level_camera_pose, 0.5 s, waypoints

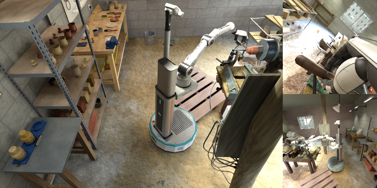R 1107 1115 1845, 29 95 -5, 95 -29 11, 26, tips 21 38 176, 30 86 178, 6 85 178, -18 81 172, -39 83 155. Base. Camera 1387, -4 72 69, 100 5 0
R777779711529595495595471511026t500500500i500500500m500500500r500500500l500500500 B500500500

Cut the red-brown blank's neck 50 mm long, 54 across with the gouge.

R777779710529595495595472511011t494528491i499486495m500489495r500498500
